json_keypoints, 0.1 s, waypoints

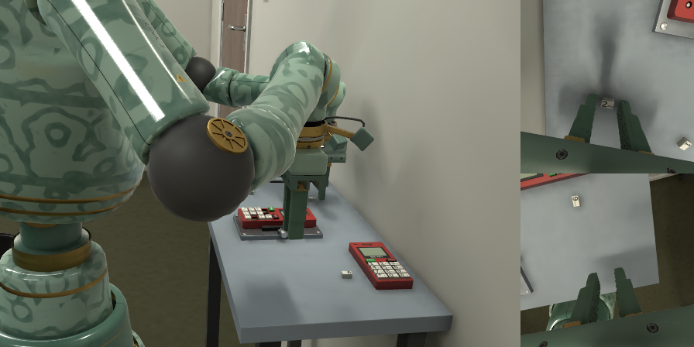R 358 -208 879, 1 -1 -100, 1 -100 1, 20. L 490 140 798, 0 0 -100, -100 6 0, 27. Base. Camera 160 -924 1196, 19 93 -31, 98 -18 6
{"right": {"points": [357.0, -207.3, 998.9, 357.8, -188.0, 878.8, 358.2, -228.0, 879.0]}, "left": {"points": [489.3, 140.0, 918.2, 466.2, 141.4, 798.2, 513.1, 138.7, 798.3]}, "base": [0.0, 0.0, 0.000]}

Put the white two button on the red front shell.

{"right": {"points": [357.9, -207.4, 999.2, 357.2, -187.5, 879.2, 358.1, -227.5, 879.3]}, "left": {"points": [489.3, 140.1, 918.3, 469.7, 141.2, 798.2, 509.6, 138.9, 798.3]}, "base": [0.3, 0.0, 0.000]}
